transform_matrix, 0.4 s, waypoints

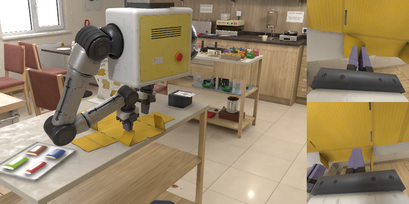R 234 -175 93, 0 11 -99, 1 -99 -11, 0. L 163 -6 74, 20 -13 -97, 1 -99 13, 7. Base. Camera -936 857 665, 69 -65 -32, -68 -73 0
right matrix: 1.000 0.013 -0.002 0.234 0.013 -0.993 0.114 -0.175 0.000 -0.114 -0.993 0.093; gripper: 0.000
left matrix: 0.979 0.008 0.203 0.163 0.035 -0.991 -0.130 -0.006 0.200 0.135 -0.970 0.074; gripper: 0.007
base: 0.000 0.000 0.000

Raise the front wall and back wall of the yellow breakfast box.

right matrix: 1.000 0.014 0.001 0.355 0.014 -0.998 0.056 -0.192 0.002 -0.056 -0.998 0.106; gripper: 0.001
left matrix: 0.788 0.001 0.615 0.166 0.062 -0.995 -0.078 0.005 0.612 0.100 -0.785 0.117; gripper: 0.032
